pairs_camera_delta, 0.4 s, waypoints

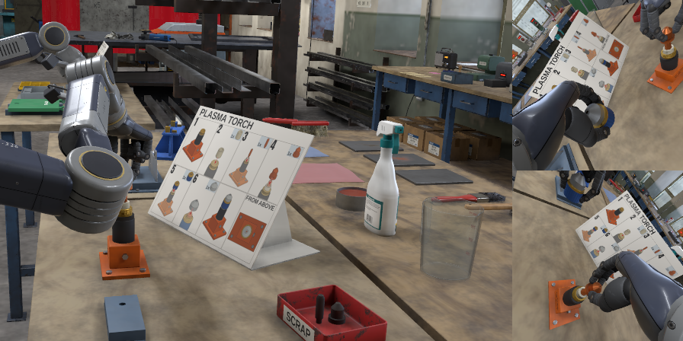R -257 11 1294, -2 96 28, 35 -26 90, 13, tips 15 31 124, 24 58 125, 6 62 125, -10 42 56, -22 42 51. L -342 -79 1504, -4 97 25, -100 -5 6, 35, tips 16 -20 124, 24 -70 125, 7 -69 126, -11 -43 56, -22 -42 51. Base. Camera 527, 4 -97 -25

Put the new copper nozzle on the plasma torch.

R: position x=-5 y=+14 z=+4 grip=-13 thumb thumb_x=+0 thumb_y=+11 thumb_z=-3 index index_x=-1 index_y=-4 index_z=-1 middle middle_x=+0 middle_y=-7 middle_z=-3 ring ring_x=+0 ring_y=+0 ring_z=+0 little little_x=+1 little_y=+0 little_z=+0 | L: position x=+0 y=+0 z=+0 grip=-15 thumb thumb_x=+4 thumb_y=-41 thumb_z=-15 index index_x=-3 index_y=+22 index_z=-7 middle middle_x=-1 middle_y=+19 middle_z=-8 ring ring_x=+0 ring_y=+0 ring_z=+0 little little_x=+1 little_y=+0 little_z=+0 | base forward=+0 left=+0 turn_left=+0.0
